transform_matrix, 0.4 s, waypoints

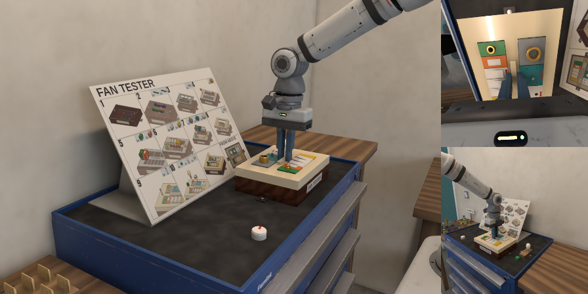R 489 11 76, -1 1 -100, 100 9 0, 9. Camera 48 828 389, 59 -75 -30, -78 -62 1
matrix: -0.093 0.996 -0.005 0.489 0.996 0.093 0.007 0.011 0.008 -0.004 -1.000 0.076; gripper: 0.009

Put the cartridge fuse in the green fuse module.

matrix: -0.094 0.996 -0.002 0.489 0.996 0.094 0.009 0.011 0.009 -0.001 -1.000 0.078; gripper: 0.024
